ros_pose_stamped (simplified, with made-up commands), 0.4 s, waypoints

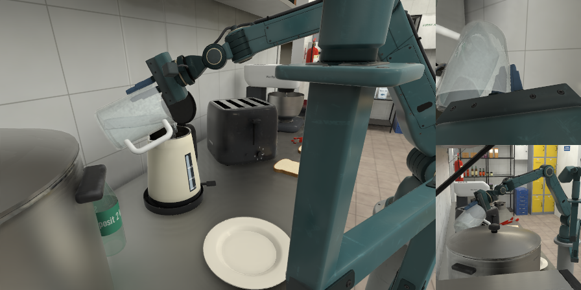R 539 429 322, 64 67 -38, 20 32 92, 10. Camera -41 648 412, 71 -60 -37, -65 -76 -2
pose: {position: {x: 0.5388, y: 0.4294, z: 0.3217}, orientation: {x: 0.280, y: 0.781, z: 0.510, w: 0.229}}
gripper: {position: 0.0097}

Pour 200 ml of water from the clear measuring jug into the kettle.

pose: {position: {x: 0.5385, y: 0.4279, z: 0.3229}, orientation: {x: 0.280, y: 0.773, z: 0.521, w: 0.231}}
gripper: {position: 0.0000}
